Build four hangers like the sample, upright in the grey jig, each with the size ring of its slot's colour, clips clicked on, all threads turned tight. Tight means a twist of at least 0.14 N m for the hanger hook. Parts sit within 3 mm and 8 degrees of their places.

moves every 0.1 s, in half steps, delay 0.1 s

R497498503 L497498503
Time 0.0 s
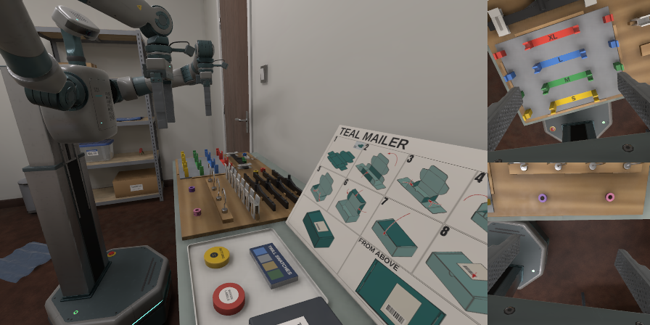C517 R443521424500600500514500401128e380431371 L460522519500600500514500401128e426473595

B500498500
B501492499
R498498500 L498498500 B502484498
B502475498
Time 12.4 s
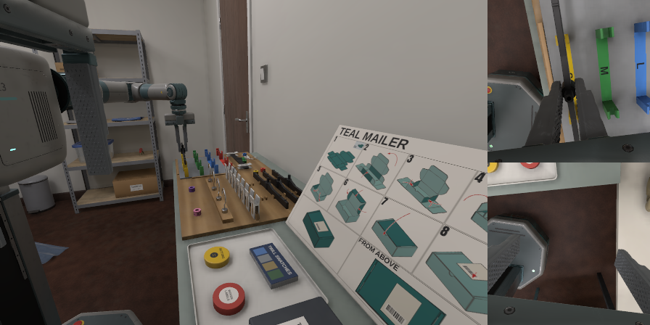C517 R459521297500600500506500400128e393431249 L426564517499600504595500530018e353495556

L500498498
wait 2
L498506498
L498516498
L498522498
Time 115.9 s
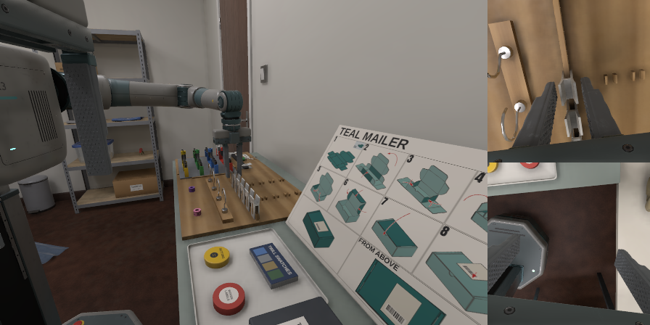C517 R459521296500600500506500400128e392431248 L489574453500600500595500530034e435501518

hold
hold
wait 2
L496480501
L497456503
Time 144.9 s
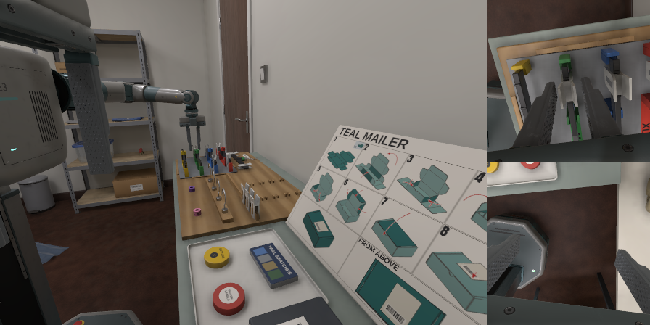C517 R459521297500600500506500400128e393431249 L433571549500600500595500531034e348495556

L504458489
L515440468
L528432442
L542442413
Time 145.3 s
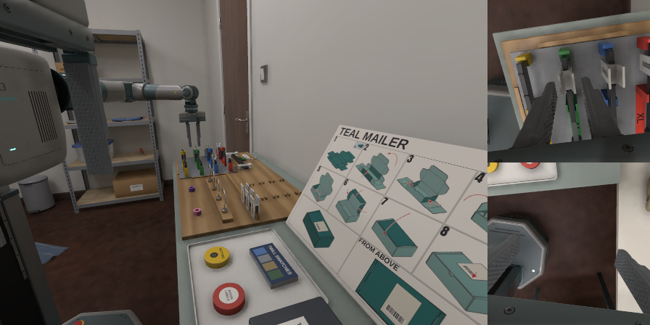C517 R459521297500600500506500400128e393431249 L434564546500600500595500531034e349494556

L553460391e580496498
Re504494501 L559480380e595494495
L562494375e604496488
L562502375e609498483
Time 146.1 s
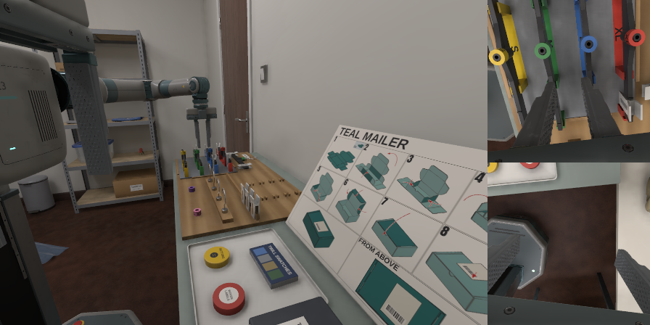C517 R459521297500600500506500400128e393431249 L454559508500600500595500531034e379494553

L562504375
L562504375
L562504375
L562504375
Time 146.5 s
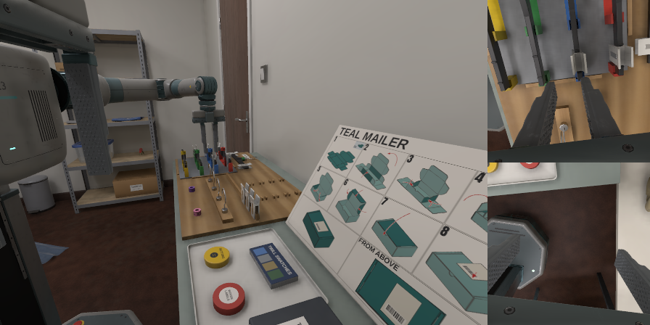C517 R459521297500600500506500400128e393431249 L465560487500600500595500531034e399493545

L561504373e616502426
L561506373e613500419
L559506374e609500411
L562506375e604502406
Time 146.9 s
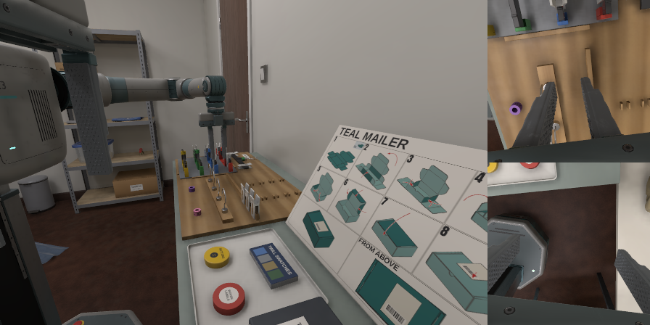C517 R459521297500600500506500400128e393430249 L475561466500600500595500531034e419494533

L562504377e598504402
L562504377e591500395
L560504377e586504392
L559504380
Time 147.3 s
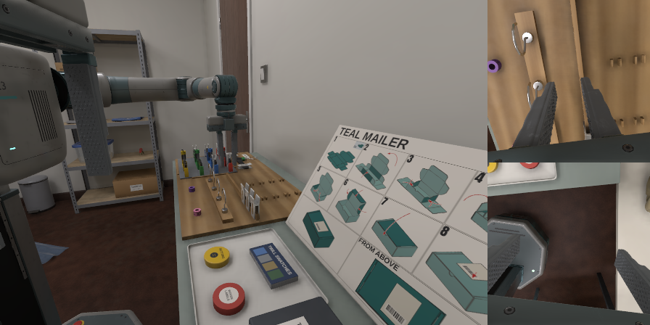C517 R459521297500600500506500400128e393431248 L486562445499600500595500531034e436494517

L556504385
L549504399500502498500
L542504414
L530502436
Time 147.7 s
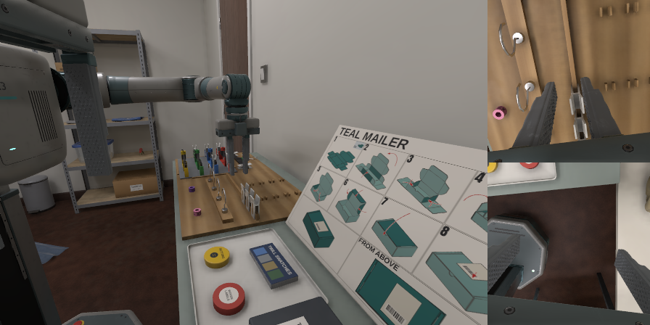C517 R459521296500600500506500400128e392431248 L496563426499600500595501530034e448494499

L521500456
L511498477
L504498491
hold
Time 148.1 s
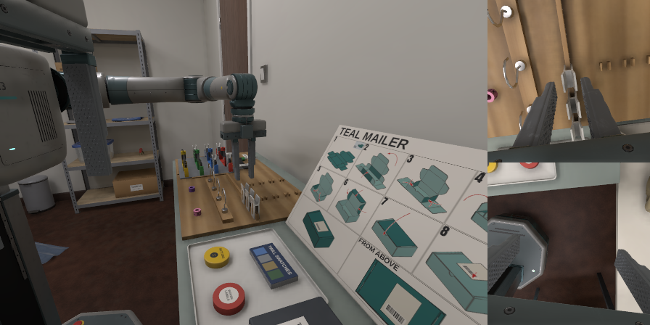C517 R459521296500600500506500400128e392431248 L499563419500600500595500530034e452495490

hold
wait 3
L497498505
L497498507
hold
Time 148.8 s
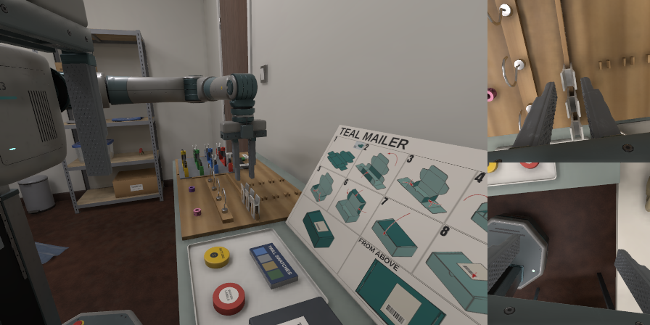C517 R459521296500600500506500400128e392431248 L499563419500600500595500530034e452495490

hold
hold
L498520500
L498540500
L498552500
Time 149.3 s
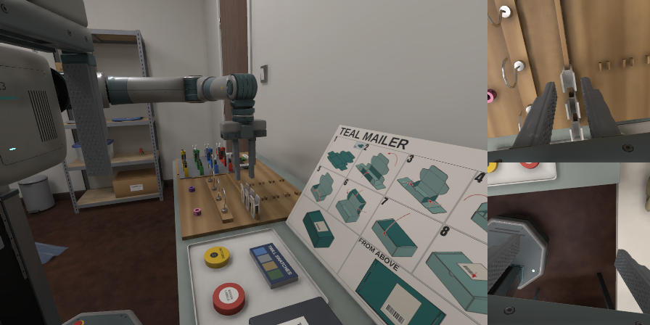C517 R459521296500600500506500400128e392431248 L500564419500600500595500530034e452495490

L498548500
L498536502
L497524503
hold
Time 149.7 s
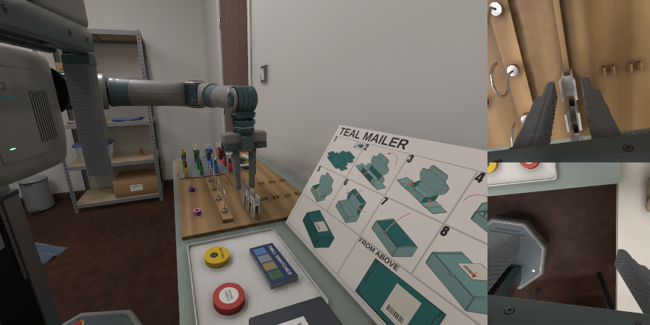C517 R459521296500600500506500400128e392431248 L500572419500600500595500530034e452500490

L496506501
hold
L498500500500498500467
hold
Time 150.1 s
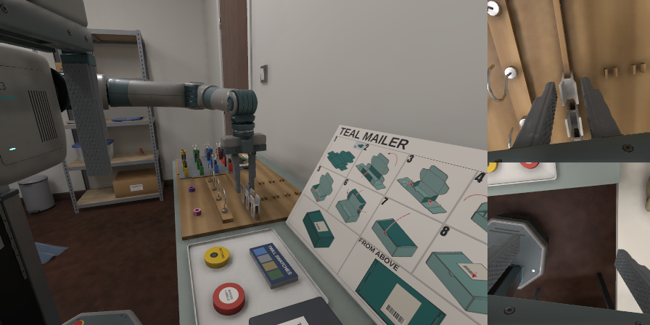C517 R459521296500600500506500400128e392431248 L499574419500600500595500530034e452501490

hold
hold
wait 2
L498476502
L498452502
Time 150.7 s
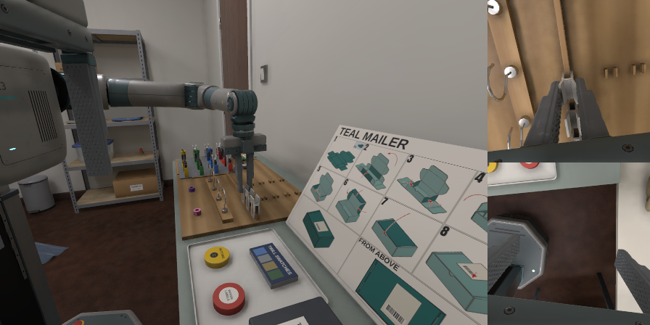C517 R459521296500600500506500400128e392431248 L499574419500600500595500531020e452501490

L497418505
L491400512
L471400542
L449418571
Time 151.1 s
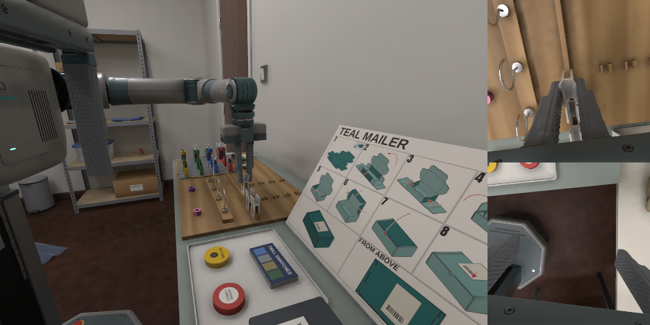C517 R459521296500600500506500400128e392431248 L499564419500600500595500531020e452495491

L433446600
L424468616e435482609
L419482621e425486612
L419486621
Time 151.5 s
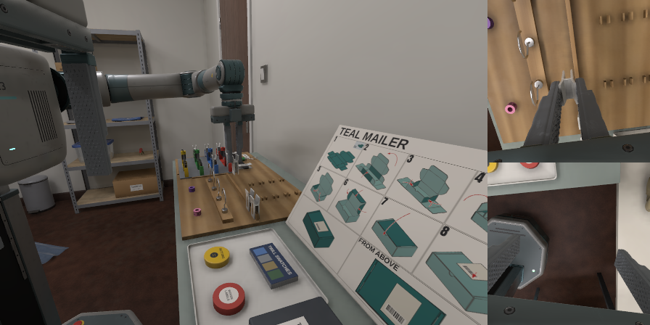C517 R459521296500600500506500400128e392431248 L490553433501600500595499531020e444490505

L419488619
L417488620
L417488622
L417488622
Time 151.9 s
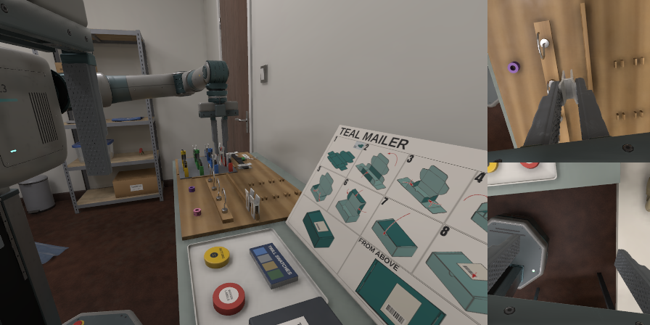C517 R459521296500600500506500400128e392432248 L477551453501600500595499531020e429489524

L419488621
L419488619e384500578
L420494617e379504573
L425504612e383504562
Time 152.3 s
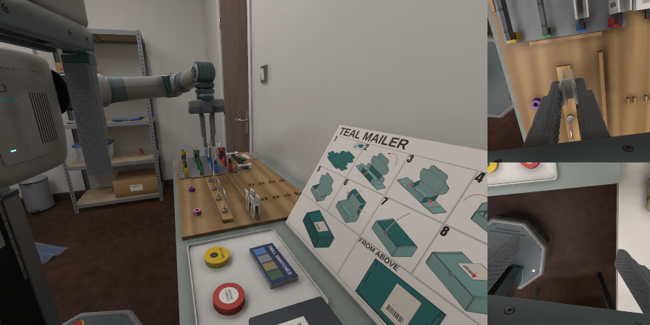C517 R459521297500600500506500400128e392432249 L464549473501600500595499531020e410489539

L435522593
L451538573
L469542544
L483538524
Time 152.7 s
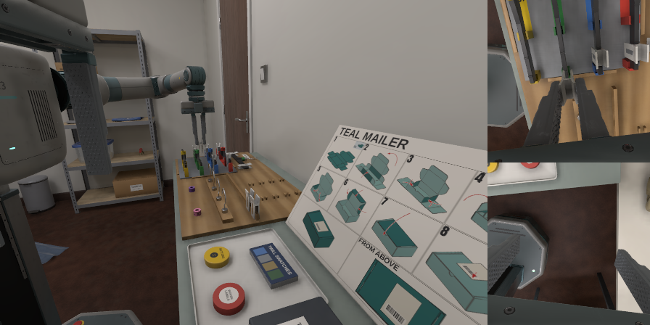C517 R459521297500600500506500400128e393431248 L453551490500600500595500531020e392491549

L492524508
hold
hold
hold
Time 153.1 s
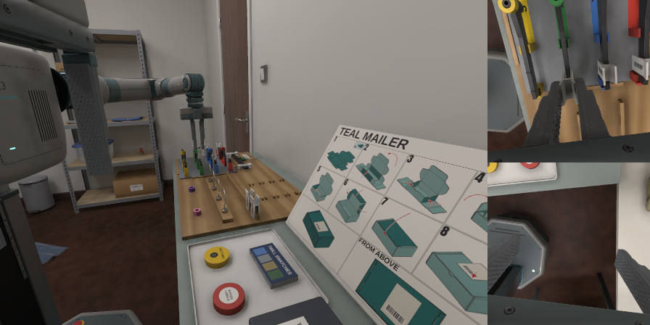C517 R459521297500600500506500400128e393431249 L451557493500600500595500531020e388493550

hold
hold
L500498498
L499498496
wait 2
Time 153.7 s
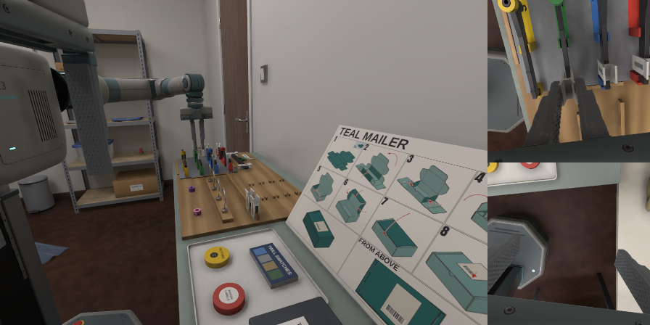C517 R459521297500600500506500400128e393431249 L451557492500600500595500531020e388493550

hold
L498504500500502500500
L498512498
L498520498
L498526498
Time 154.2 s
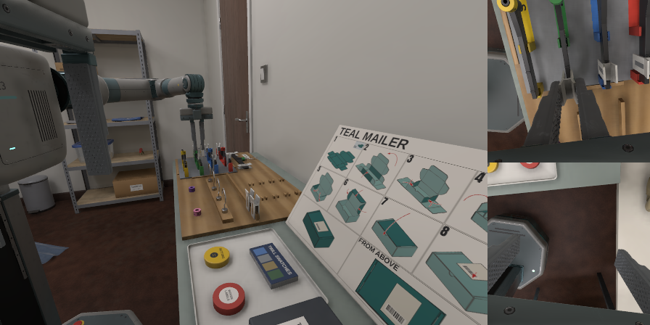C517 R459521297500600500506500400128e393431249 L451558492500600500595500530020e388493550

L498532500
L498538500
L498542500
L498540500
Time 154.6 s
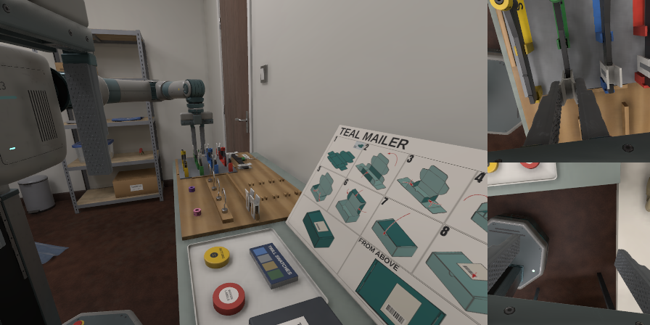C517 R459521297500600500506500400128e393431249 L451563492500600500595500530020e388495550

L498534500
L498526500
L496522501
L496520501
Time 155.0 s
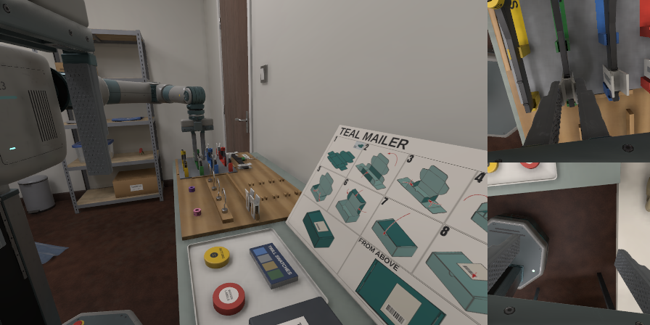C517 R459521297500600500506500400128e393431249 L451569492500600500595500530020e388497550

L497524503
L495530503500500500500
L495532503
hold
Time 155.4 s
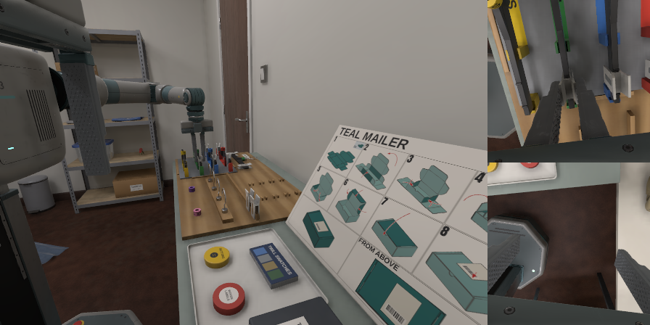C517 R459521296500600500506500400128e393430249 L451570492501600500595499530020e388498550

hold
hold
L496516501
L498504498498500502514
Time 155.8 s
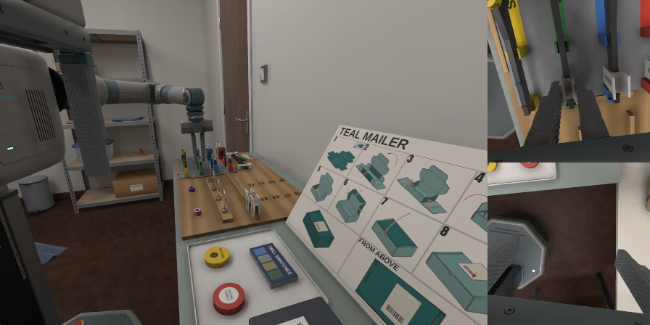C517 R459522296500600500506500400128e393431249 L451570493501600500595498530020e388498550

L498502498
hold
hold
L495490497
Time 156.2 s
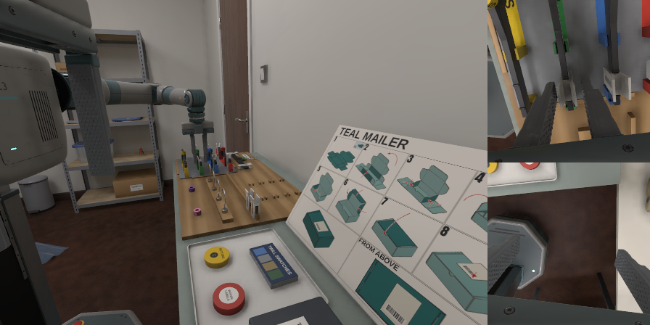C517 R460521297500600500506500400128e393431249 L451571493500600500595500530034e388498550

L499476496
L505458493e515482494
L517436474e535474490
L530426450
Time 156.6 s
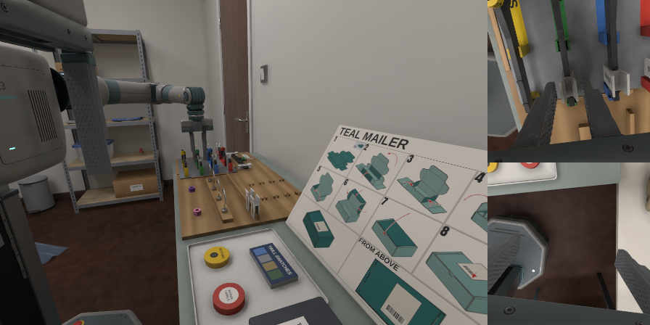C517 R459521297500600500506500400128e393431248 L451568492500600500595500530034e388497550

L545436420
L559456398
L568480384
L571496381
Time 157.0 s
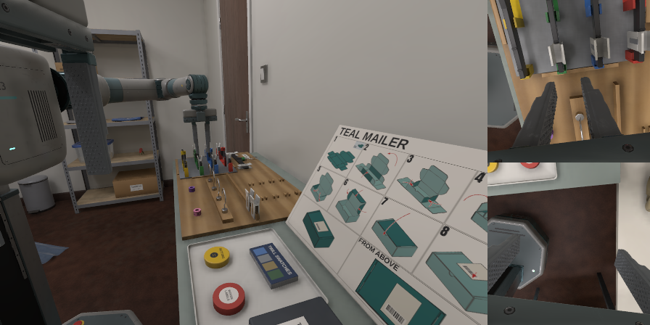C517 R459521297500600500506500400128e393431249 L458558481500600500595500530034e401493545

L571506379e625498412
L571510379e618500407
L571512379e609500403
L571512379
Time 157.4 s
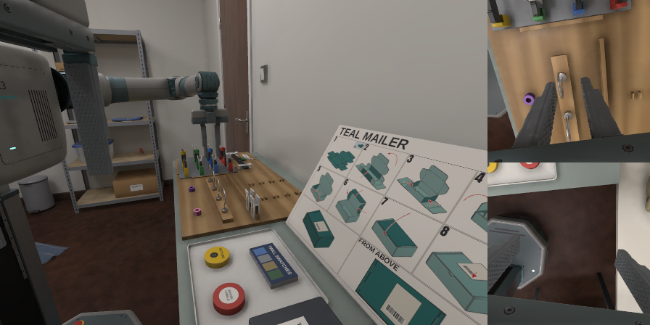C517 R459521297500600500506500400128e393430249 L470558461500600500595500530034e422492531

L573512381
L573508381
L573510381
L571510381
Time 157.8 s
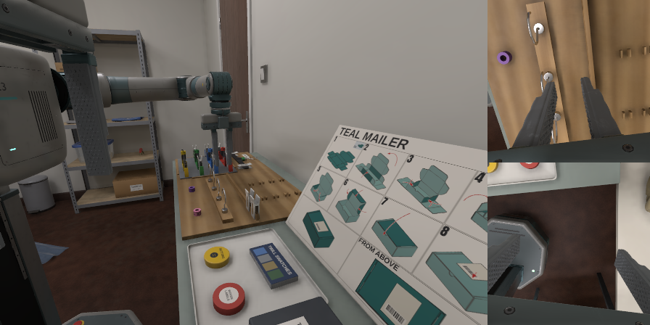C517 R459521296500600500506500400128e392431249 L482560441499600500595500530034e439493514

L569512382
L566510386
L559510400
L551506417
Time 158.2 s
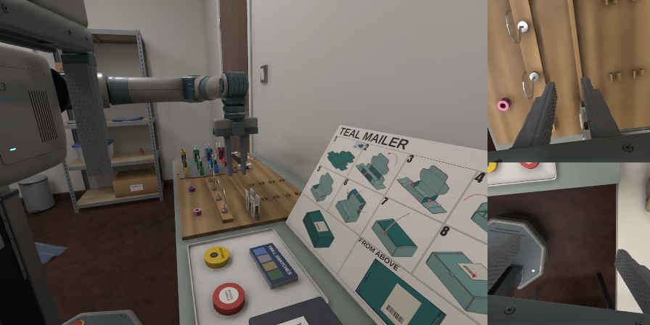C517 R459521296500600500506500400128e392431249 L495562421499600500595501530034e451495494

L538504440
L526502459
L514500478
L506500490
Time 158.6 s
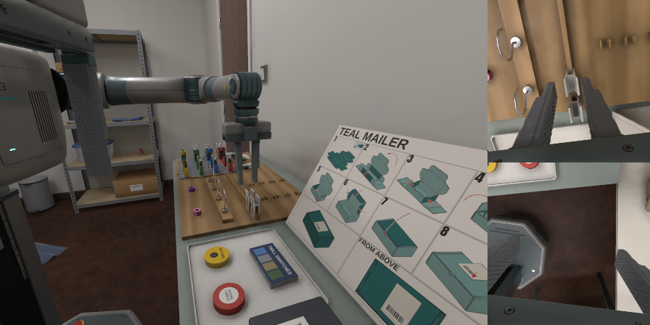C517 R459521296500600500506500400128e392431249 L502563409500600500595500530034e456496480

hold
hold
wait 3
L497498505
hold
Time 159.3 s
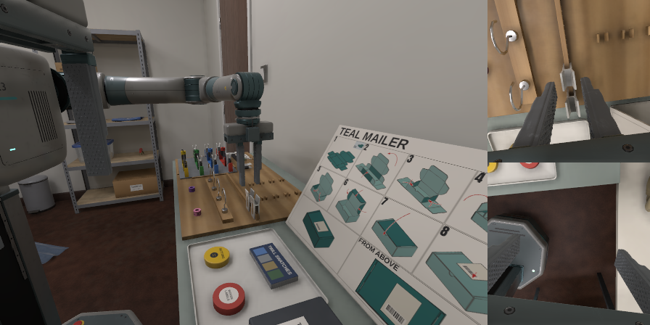C517 R459521296500600500506500400128e392431248 L503564407500600500595500530034e456496479

L497498505
hold
hold
hold
L497518503
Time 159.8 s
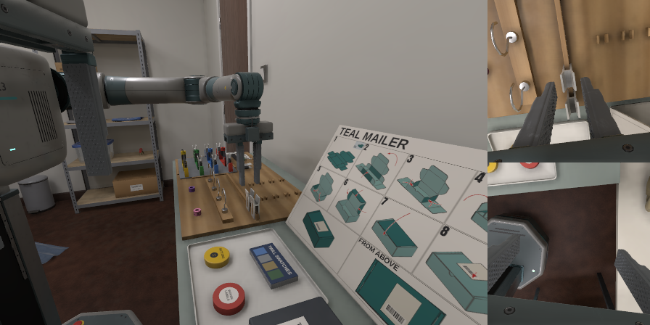C517 R459521296500600500506500400128e392431248 L503564408500600500595500530034e456496479

L497538503
L497552503
L498548500500498500500
L498536500
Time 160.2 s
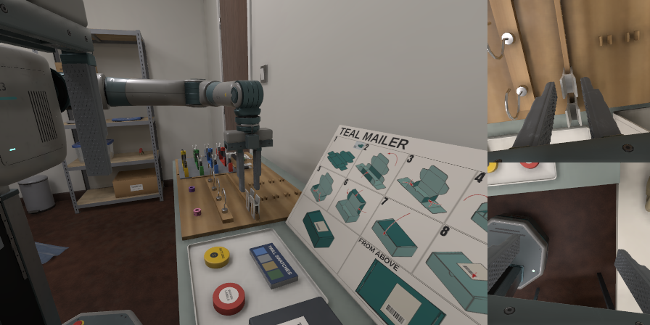C517 R459521296500600500506500400128e392431248 L503570408500600500595500530034e456499479

L498524500
hold
L498504502
L498500502
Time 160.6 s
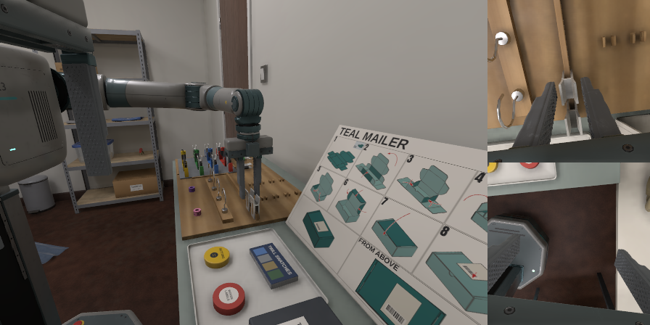C517 R459521296500600500506500400128e392431248 L503574408500600500595500531034e456502479

L498500502500500500467
hold
hold
hold
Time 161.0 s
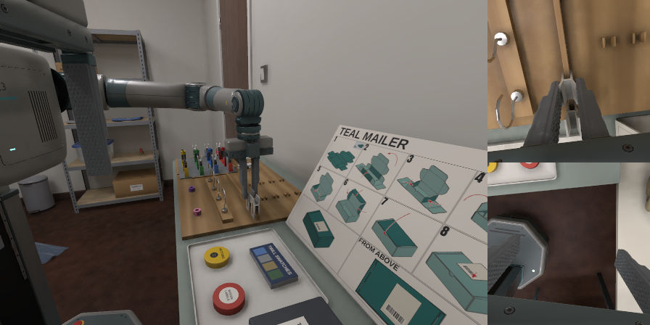C517 R459521296500600500506500400128e392431248 L503574408500600500595500531020e456502479

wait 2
L496476501
L497454503
L493420506e501450504
L488400517
L474392541
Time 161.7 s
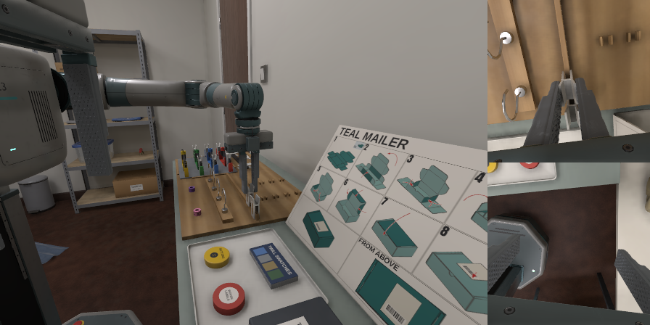C517 R459521296500600500506500400128e392431248 L503568408500600500595500531020e456498479

L457402565
L441426593
L431452610
L423478620
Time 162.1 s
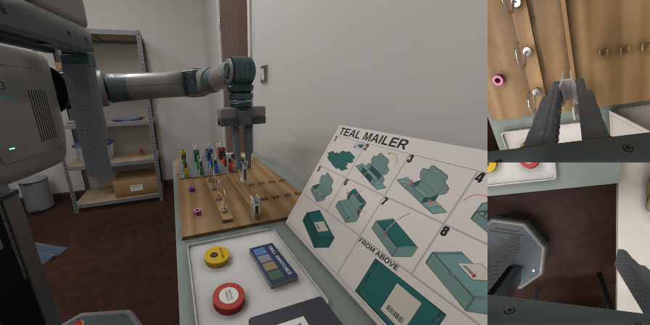C517 R459521296500600500506500400128e392430248 L498552417501600500595499531020e452488489

L421490623
L421498623
L421500623
L419502623
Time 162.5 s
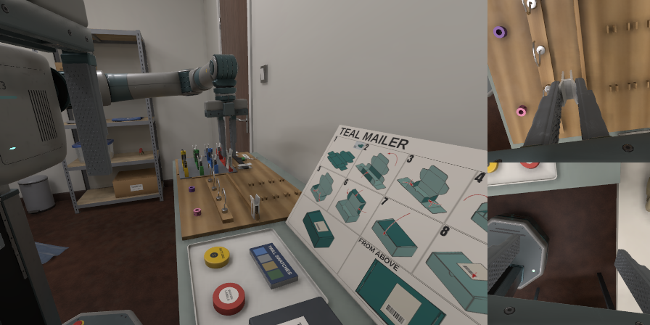C517 R459521296500600500506500400128e392431248 L485549436501600500595499531020e441488510

L419502623
L421500623e398500599
L421500623
L423500622
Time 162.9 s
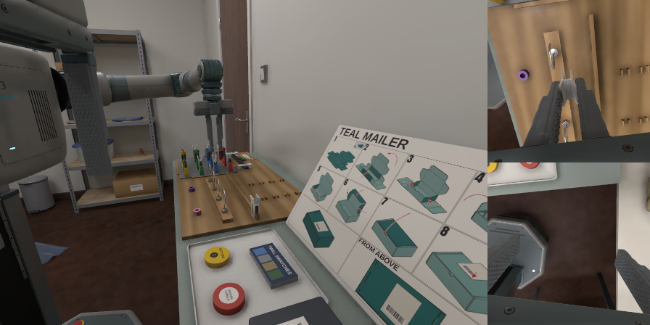C517 R459521297500600500506500400128e392431248 L472550457501600500595499531020e425489528

L421500623
L421500621
L421500621
L423500620
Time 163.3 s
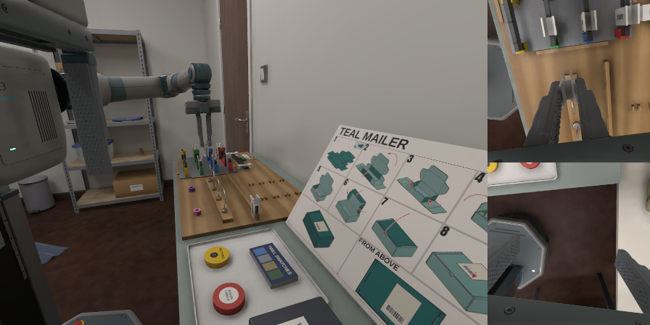C517 R459521297500600500506500400128e392431248 L460550477501600500595499531020e405490542

L423500622
L423500620
L421500621
L423500620
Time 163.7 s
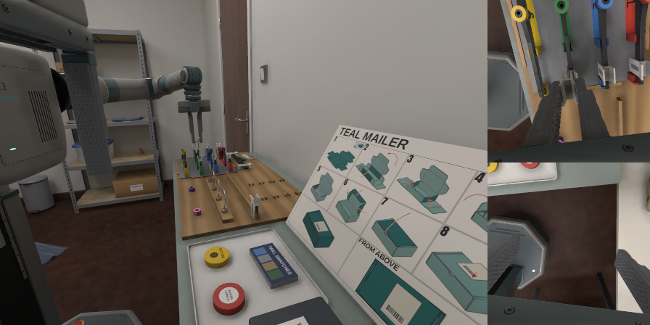C517 R459521297500600500506500400128e393431248 L447550498500600500595500531020e382492552

L423500620
L423500620
L423500620
L424502618502502500500
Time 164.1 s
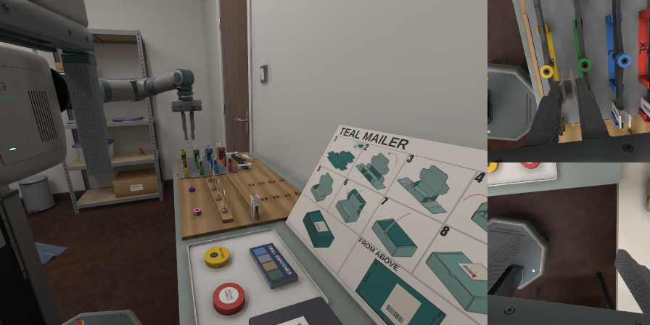C517 R459521297500600500506500400128e393431249 L434550518500600499595500531020e358493556

L427506613
Re504500501 L436514599e414508491
L448522580
L465528553
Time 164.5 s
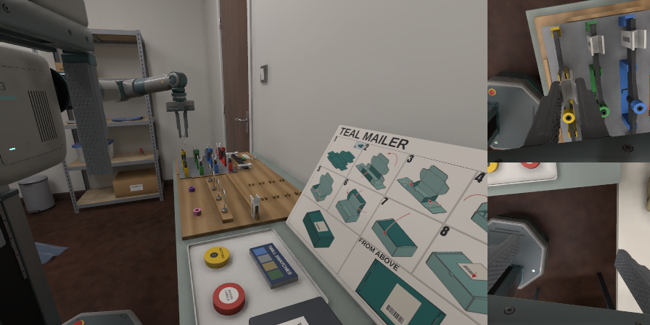C517 R459521297500600500506500400128e393431249 L422552537500600500595500530020e339493555

L478530530
L489520513
hold
hold
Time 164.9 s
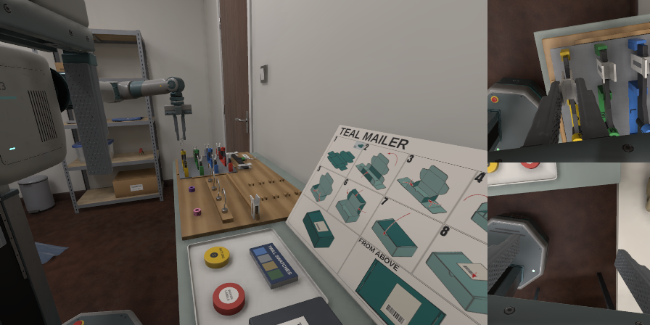C517 R459521297500600500506500400128e393431249 L418556544500600500595500530020e333494554

L498498498
hold
hold
L498498498
hold
L499498494
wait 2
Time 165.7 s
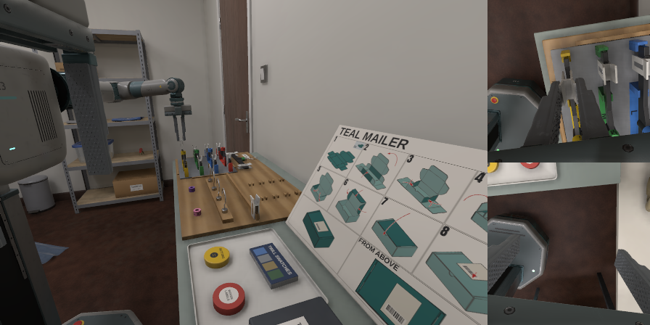C517 R459521297500600500506500400128e393431249 L418557544500600500595500530020e333494554

hold
hold
L498504498
L500510498
L500518498
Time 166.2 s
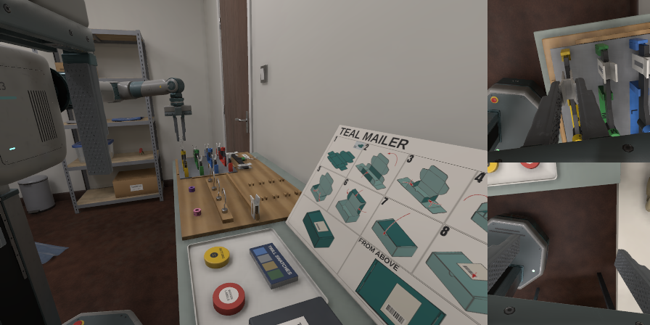C517 R459521297500600500506500400128e393431249 L418557544500600500595500530020e333494554

L500524498
L498532498
L498540498
L498542498
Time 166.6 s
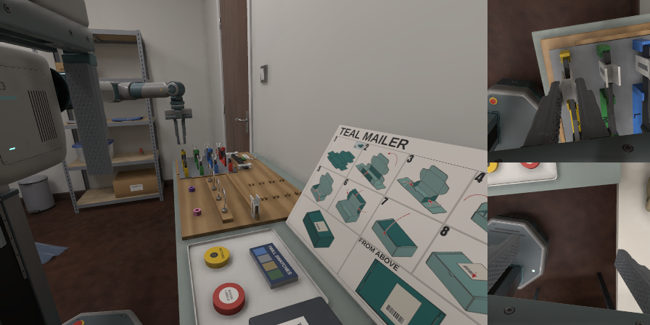C517 R459521297500600500506500400128e393431249 L418562544500600500595500530020e333494554

L498540498
L498532498
L498526498
L496522501
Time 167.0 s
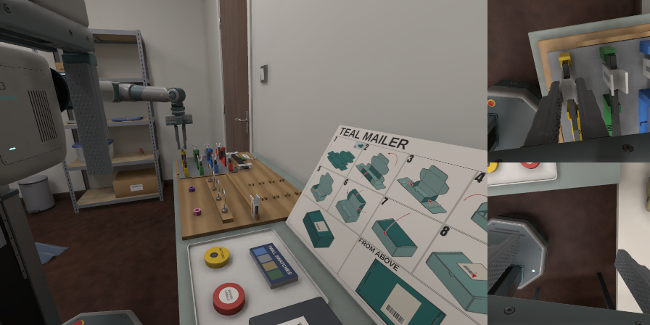C517 R459521297500600500506500400128e393431249 L418569544500600500595500530020e333494554

L497520503
L495524503
L495530503
hold
